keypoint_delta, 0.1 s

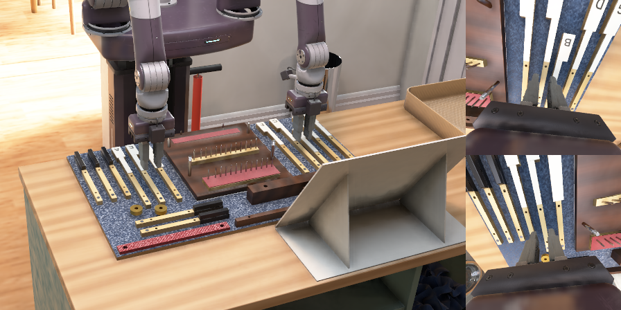R -129 978 1526, -1 100 1, 91 0 42, 22. L 243 996 1727, 0 100 0, 92 0 40, 21. Base. Camera 1919, 3 53 85, 100 -6 0

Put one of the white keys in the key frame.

R499513500503500498503500498 L500500500 B500500500
